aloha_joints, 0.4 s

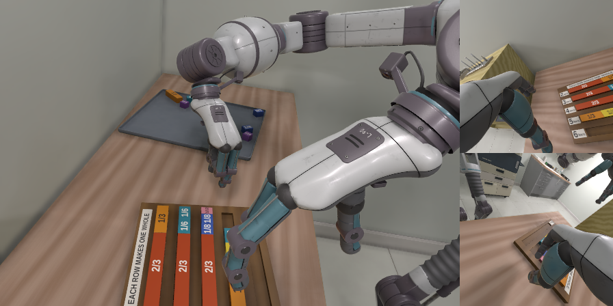R joints 89 49 -75 95 106 -72 -69, 671 -167 85, 2 -2 -100, -28 96 -2, 20, tips 21 30 153, 22 86 155, 9 54 92. L joints 83 57 -51 128 48 -96 66, 650 233 262, 0 -1 -100, -98 -18 0, 119, tips 22 14 152, 30 -130 154, 6 -130 154. Torso joints 468. Base. Camera 799 489 543, -19 -84 -51, -98 15 13
[1.443, 0.990, -0.889, 2.234, 0.838, -1.680, 1.160, 1.00, 0.022, 0.014, 0.152, 0.030, -0.130, 0.154, 0.006, -0.130, 0.154, 1.562, 0.851, -1.300, 1.649, 1.856, -1.256, -1.200, 0.17, 0.021, 0.030, 0.153, 0.022, 0.086, 0.155, 0.009, 0.054, 0.092, 0.468, 0.000, 0.000, 0.000]

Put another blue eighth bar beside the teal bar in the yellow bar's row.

[1.442, 0.990, -0.891, 2.234, 0.836, -1.680, 1.159, 1.00, 0.022, 0.014, 0.152, 0.030, -0.130, 0.154, 0.006, -0.130, 0.154, 1.509, 1.055, -1.293, 1.808, 1.707, -0.969, -0.745, 0.17, 0.021, 0.030, 0.153, 0.022, 0.086, 0.155, 0.009, 0.054, 0.092, 0.469, 0.000, 0.000, 0.000]
